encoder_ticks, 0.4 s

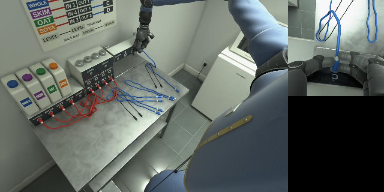R joints 105 52 -118 91 -73 8 40, 809 -467 171, 2 0 -100, 4 100 0, 6, tips 0 -14 158, 15 13 159, -15 15 160. Torso joints 798. Base. Camera 244 391 898, 31 -55 -77, -80 -59 10
3243,2642,704,3081,1222,2139,2506,6,0,-14,158,15,13,159,-15,15,160,798,0,0,2048

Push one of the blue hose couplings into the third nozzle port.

3243,2643,706,3084,1221,2137,2508,15,0,-22,159,15,20,160,-15,20,160,798,0,0,2048
